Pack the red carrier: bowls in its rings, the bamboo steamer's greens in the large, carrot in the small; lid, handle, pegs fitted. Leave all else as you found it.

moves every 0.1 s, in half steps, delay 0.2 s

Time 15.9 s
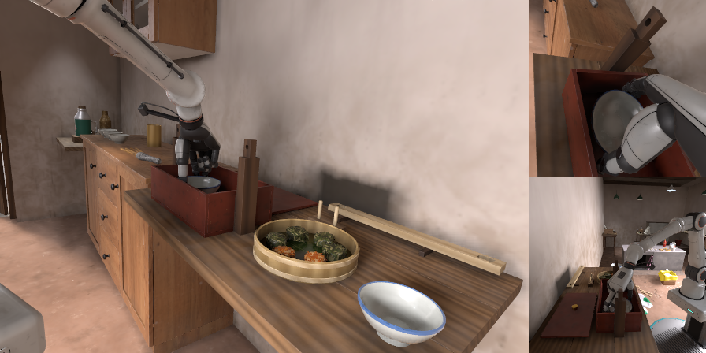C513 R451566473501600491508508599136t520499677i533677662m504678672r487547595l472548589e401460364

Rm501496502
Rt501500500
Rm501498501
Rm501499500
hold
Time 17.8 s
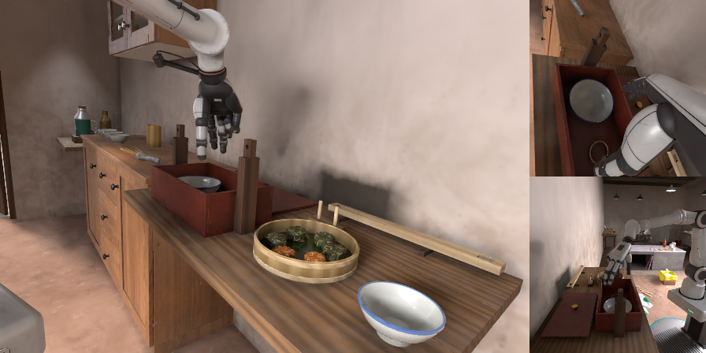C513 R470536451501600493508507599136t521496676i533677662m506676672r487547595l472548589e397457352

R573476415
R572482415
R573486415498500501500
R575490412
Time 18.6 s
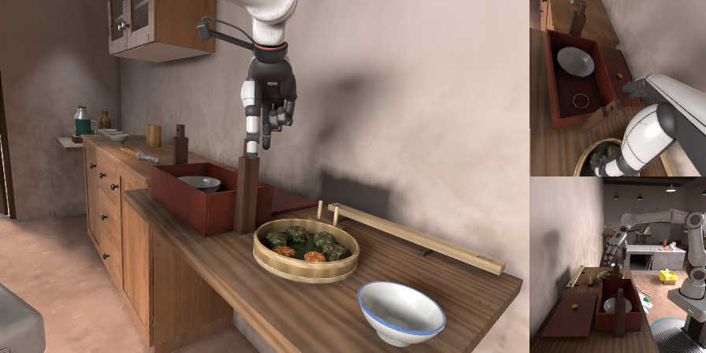C513 R501527415501600495507505600136t521496676i533677662m506676672r487547595l472548589e407458348

R571514413500500500500
R570520412
R567524415
R565530416500502500500
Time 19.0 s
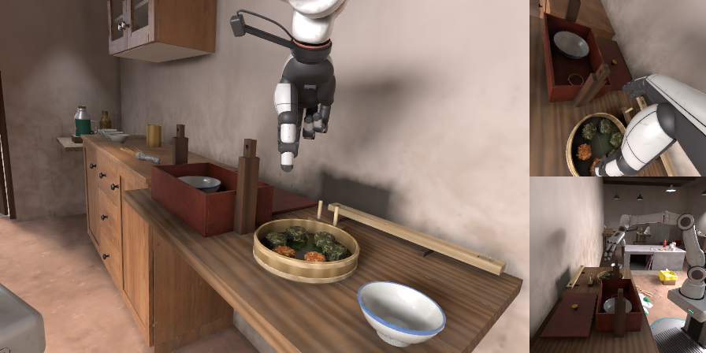C513 R517529396500600496507504600136t521496676i533677662m506676672r487547595l472548589e418462346

R562534417
R560540418500500500500
R560544418
R556546419502500499500
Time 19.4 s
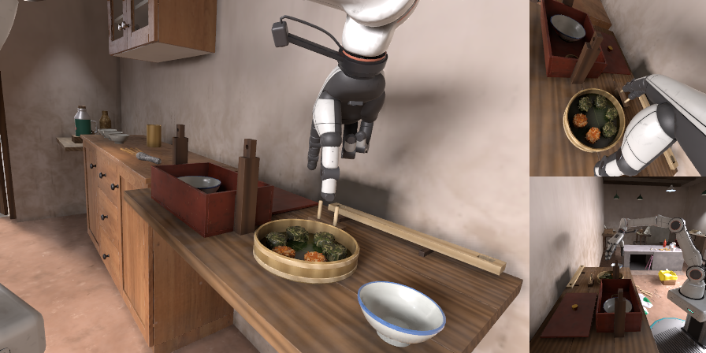C513 R532535378500600498508502600136t521496676i533677662m506676672r487547595l472548589e431468342

R554550420
R553554423
R550556426499500498500
R539550437
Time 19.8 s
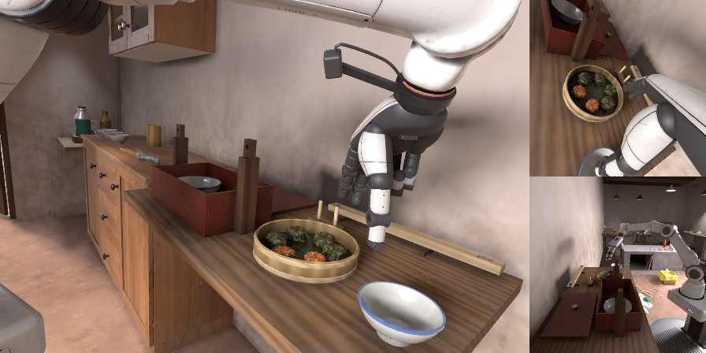C513 R545545360499600500507501600136t521496676i533677662m506676672r487547595l472548589e445479335

R528538452
R514518475499500498500
hold
hold
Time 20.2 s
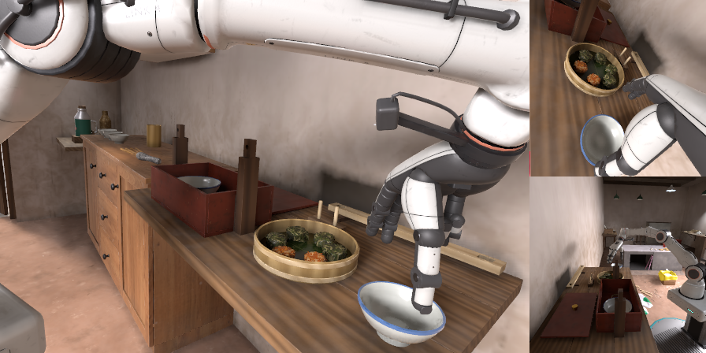C513 R554556346500600500507500600136t521496676i533677662m506676672r487547595l472548589e455491329

R498498501
hold
Ri500499501
Rt500497500i500492505m501496501
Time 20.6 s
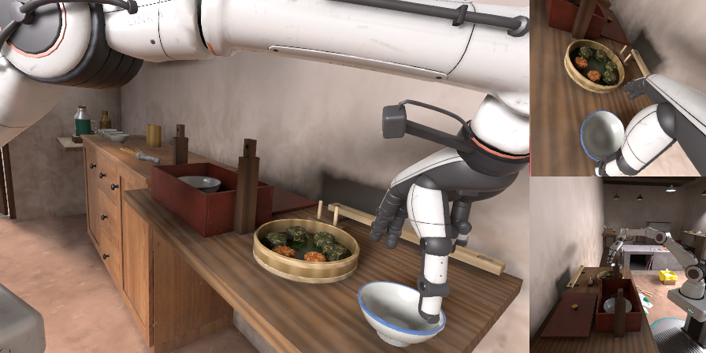C513 R555557345500600500507500600136t521496676i533677662m506676672r487547595l472548589e456491328

Rt500493500i500482511m502487504r499502501l501501499
Rt500491500i501481510m502479505l500502500
Rt500492499i500483508m502479504r499505499l500504498
Ri500488505r500505500l499506496
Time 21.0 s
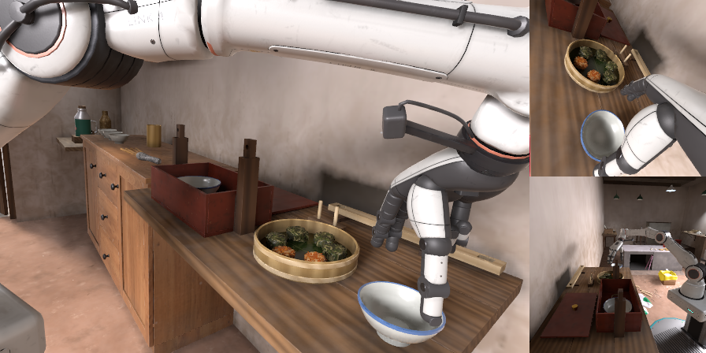C513 R555557345500600500507500600136t521490676i534664670m507667675r487548596l472549588e456491328

Rl499505497
Rr500502500
Rr499502500
R498510501t500505501i500495501m500494500r499504499
R496532500t500505502i500494502m500497501r500503498l500500499
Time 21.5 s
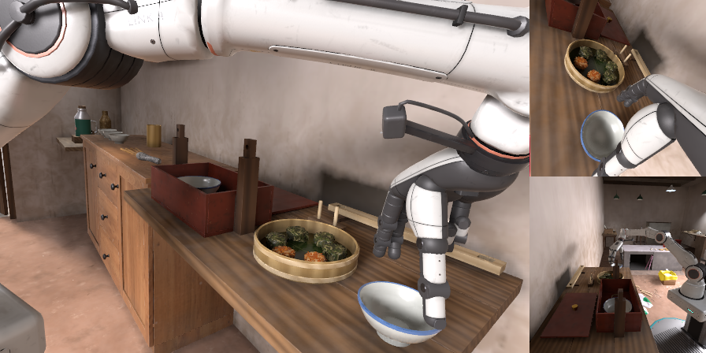C513 R555557345500600500507500600136t521484675i534649677m509650678r487553595l470555585e456491328

R496546500503502501500t500501500i500497501m500499500r500502499l500500499
R497546499t500500501m500498500l500500501
R497534499l500500501
R497516499
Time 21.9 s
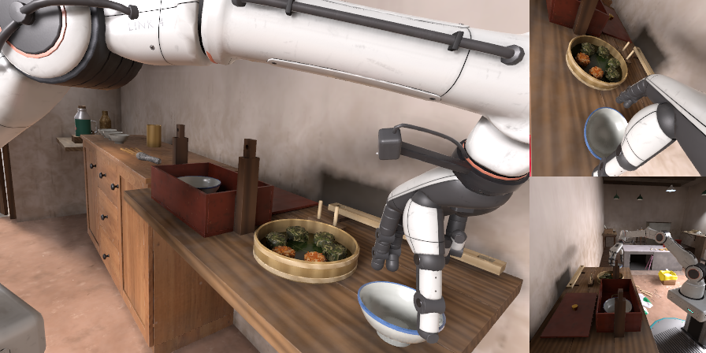C513 R555563345500600500508500600135t521489676i534644679m509647679r486557594l470555584e456492328

hold
hold
hold
hold
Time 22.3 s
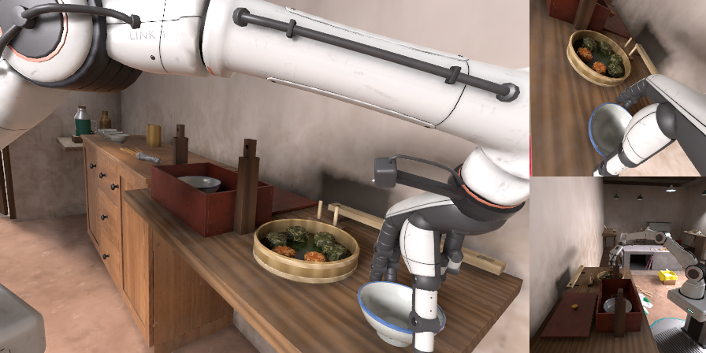C513 R555568345500600501508499600133t521489677i534644678m509644678r486557594l470555585e456492328

R496498501
hold
R497498503
hold
hold
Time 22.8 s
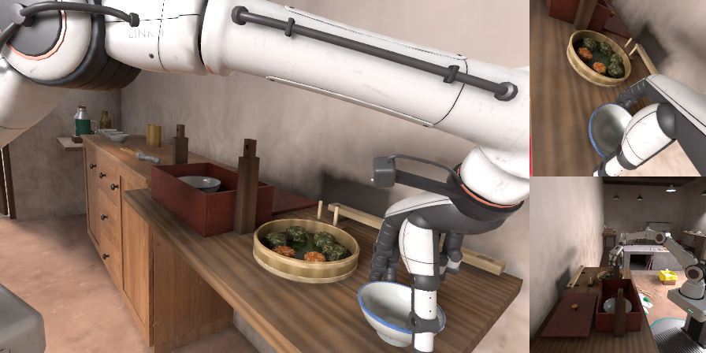C513 R554568345500600501508499600134t521489676i534644678m509644678r486557594l470555585e456492328

R497498499
Rt500504500i500499499m500498499
Rt500506500i500497499m500496499
Rt500505500i500496500m500495500
Rt500505500i500495500m500494500
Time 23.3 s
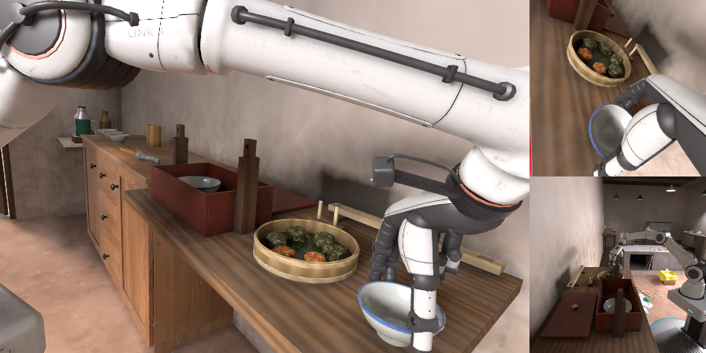C513 R554568345500600501508499600129t521492677i534642678m509642678r486557594l470555585e456492328

Rt500505500i500494500m500494500
Rt500505500m500495500
Rt500505500i500495500m500494500
Rt500505500i500494500m500495500
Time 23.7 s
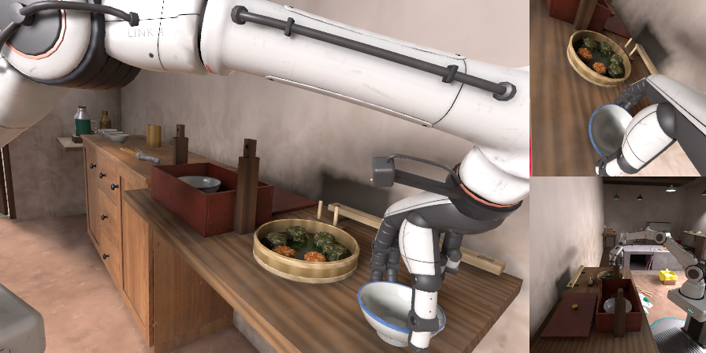C513 R554568345500600501508499600115t522499677i533635678m509635677r486557594l470555585e456492328

Rt500505500i500494500m500495500
Rt500501500i500499500m500499500
Rt500509501i500497501m500496500r500500498l500500498
Rt500517501i500493501m500493500r500500496l501500496
Rt500523501i499490501m500490500r500500496l501501496
Rr500500496l501501496
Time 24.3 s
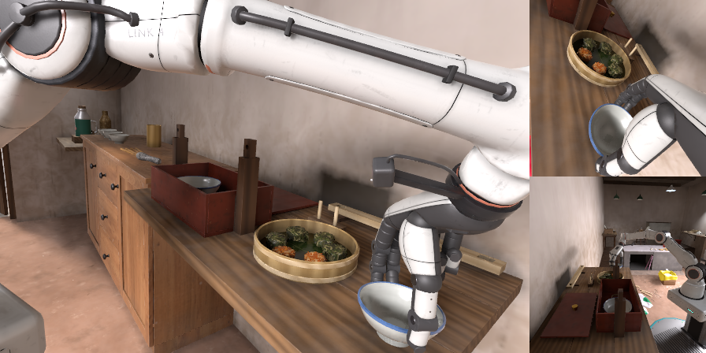C513 R554568345500600501508499600107t522502677i534630678m508631678r486557593l470556584e456492328

Rt501521500i499489500m500489499r500500496l501501496
Rr500500496
Rr500501496l500501497
R496492501r500501496l500501497
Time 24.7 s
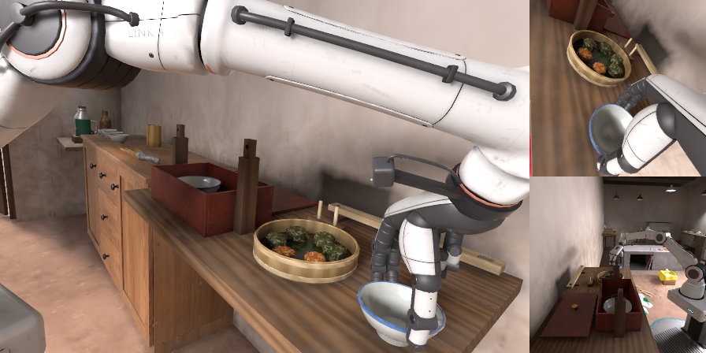C513 R554568345500600501508499600105t521504677i533630678m508631678r486557587l470557578e456492328

R486472508
R473448519i499490501m500490500r499501497l500501497
R450440535
R428444551500502500500r499502498l500501498
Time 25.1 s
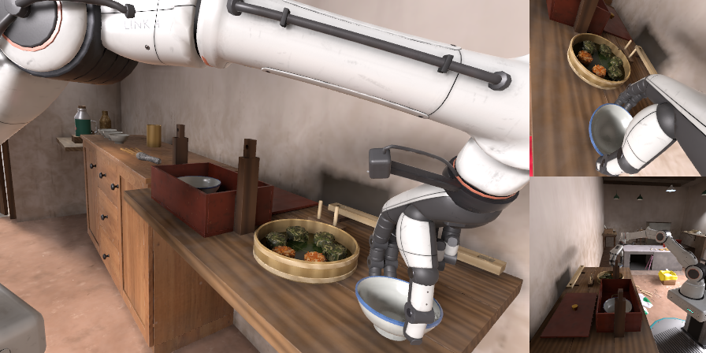C513 R553565346500600501508499600105t521504677i533629678m508630677r486558583l470558575e455490328

R417450557
R415454556500502500500
R414460558501504502500r500502498
R415460558501504502500
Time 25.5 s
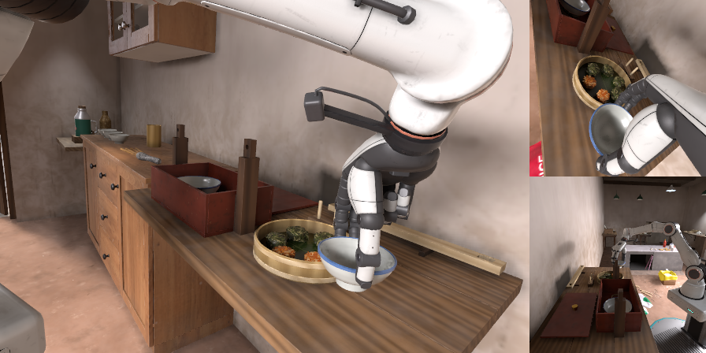C513 R538554357501600500509499600105t521504677i533630678m508631678r486559581l469559573e440475333

R417460557501504502500
R415462558501504502500
R415464558501504502500
R416464560501504502500
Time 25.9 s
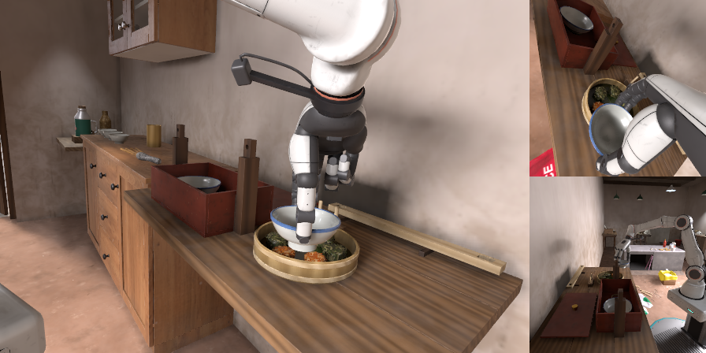C513 R519546369501600500513500599105t521504677i533630678m508631678r486561579l469559572e421463338

R417464561501506502500
R418464563501506502500
R418466565501506502500
R421468566503508501500
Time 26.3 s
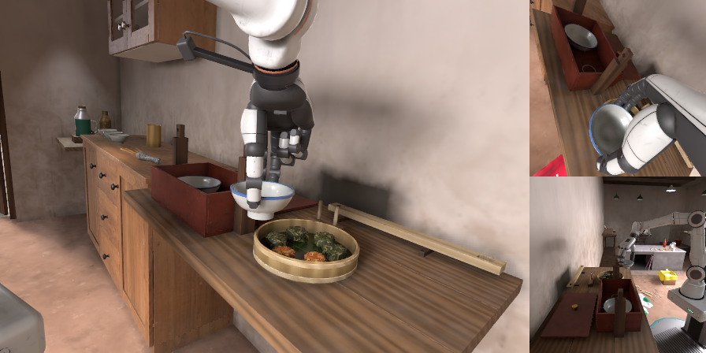C513 R501538383500600500517500598105t521504677i533630678m508631678r486561579l469559572e401457341

R424472569503508501500
R426474573500508500500
R431476580500508500500
R435480586503508501500
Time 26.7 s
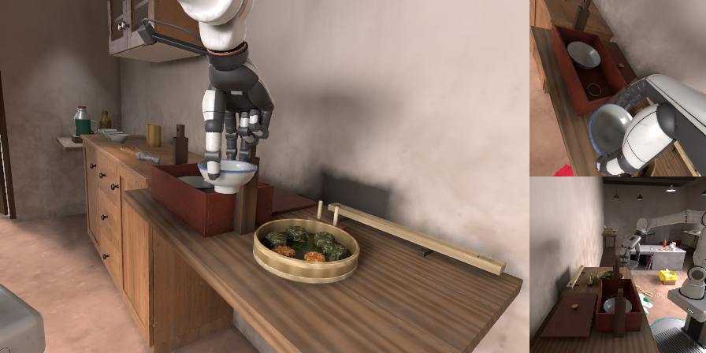C513 R484532398500600500523500597105t521504677i533630678m508631678r486561579l469559572e384455340

R449488594503508501500
R461498597502508499500
R480508601504508500500
R500518603504508500500
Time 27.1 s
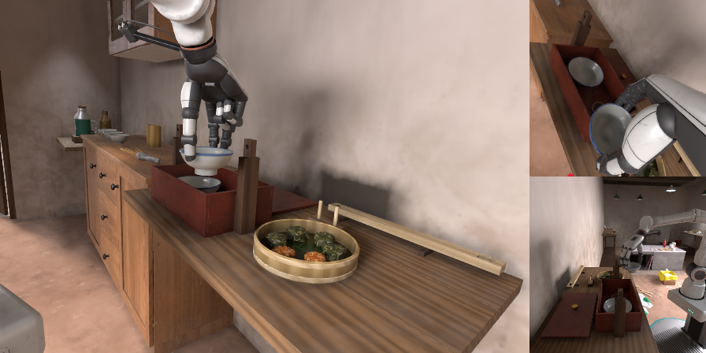C513 R471529417500600498530501596105t521504677i533630678m508631678r486561579l469559572e376456336

R522528599504508499500
R536536589504506499500
R540534568504506499500
R536526546
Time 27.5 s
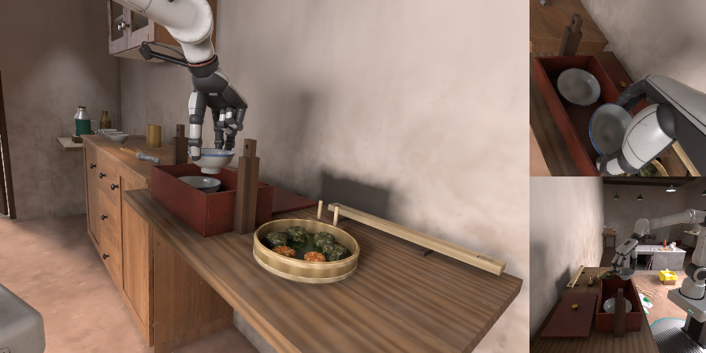C513 R472534439500600499535501594105t522504677i533630678m508631678r486561579l469559572e385455340

R522514523504502499500
hold
hold
hold
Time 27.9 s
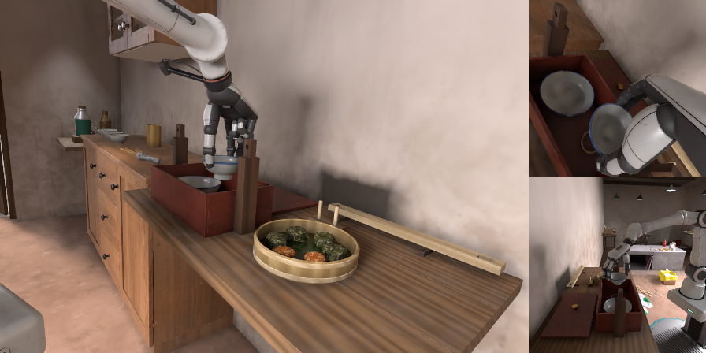C513 R478540448499600499538501593105t522504677i533630678m508631678r486561579l469559572e394456348

hold
hold
R501498497
R503498497
hold
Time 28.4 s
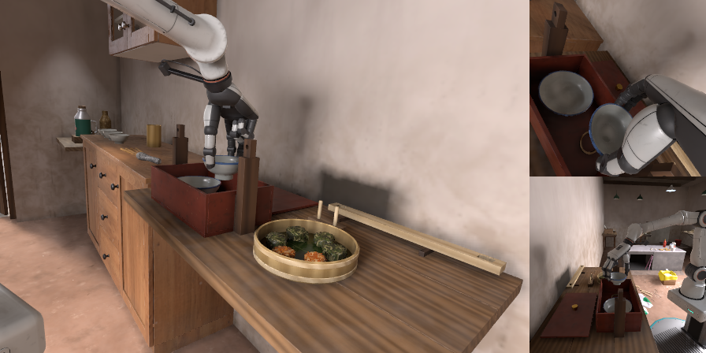C513 R478539448500600500538500593105t522504677i533630678m508631678r486561579l469559572e394456348

hold
hold
R500526500
R500554500498500501500
R499574498
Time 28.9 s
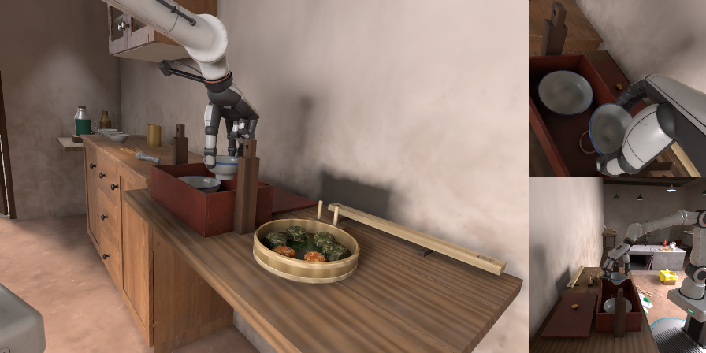C513 R479539448500600500538500593105t522504677i533630678m508631678r486561579l469559572e394456348

R499574498
R499570498
R499560498
R499542498
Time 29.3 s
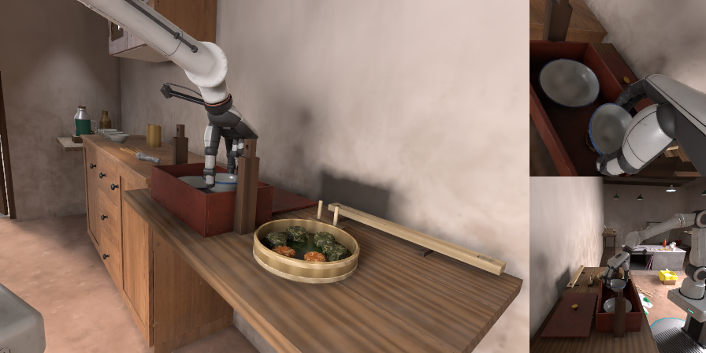C513 R479554448500600499538501593105t522504677i533630678m508631678r486561579l469559572e397457351

R499522498
R499514498
R497512499
hold
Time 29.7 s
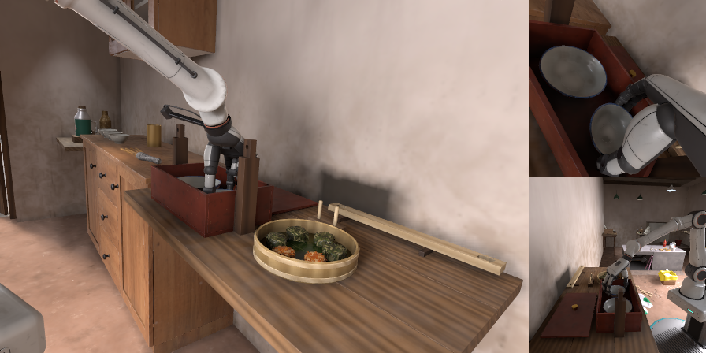C513 R479564448500600499538501593105t522504677i533630678m508631678r486561579l469559572e400457353

R499500498
hold
hold
Rt501516501i499492501m500492500
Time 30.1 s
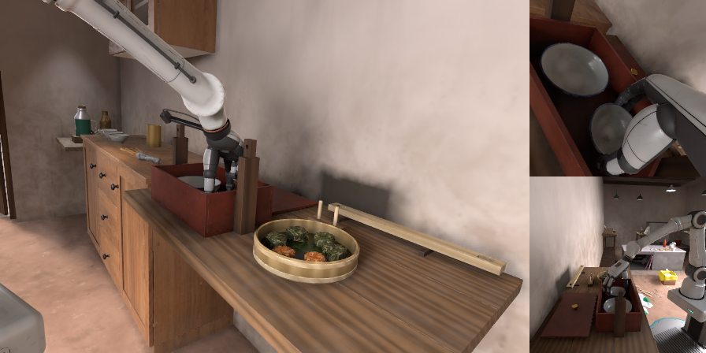C513 R479566448500600499538501593105t522504677i533630678m508630678r486561579l469559572e401458354

Rt500505500i500497500m500497500
Rt500499500i500501500m500501500
Rt500499500i500501500m500501500
Rt500499500i500502500m500502500
Rt500498500i500502500m500502500
Rt500494500i500505500m500505500r500499502l500499502
Rt500492500i500507500m500507500
Rr500497508l501497507
Rt500498500r500498506l501498505
